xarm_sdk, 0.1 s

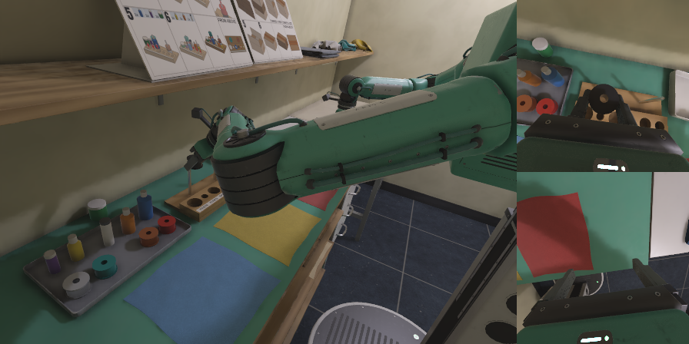R 446 -367 163, 0 0 -100, 0 -100 0, 110. L 746 163 147, 64 0 -77, 0 -100 0, 46. Base. Camera 237 743 546, 39 -79 -48, -86 -49 10
right.set_servo_cartesian([446.2, -366.9, 162.6, -179.9, 0.1, 0.0])
right.set_gripper_position(850)
left.set_servo_cartesian([746.1, 162.8, 146.9, -179.8, -39.7, -0.3])
left.set_gripper_position(355)
base.move(0.0, 0.0, 0.0)

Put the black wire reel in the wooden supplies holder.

right.set_servo_cartesian([446.3, -366.8, 162.6, -180.0, 0.1, 0.0])
left.set_servo_cartesian([763.0, 154.6, 144.8, -179.8, -39.7, -0.5])
left.set_gripper_position(278)
base.move(0.0, -0.1, 0.0)
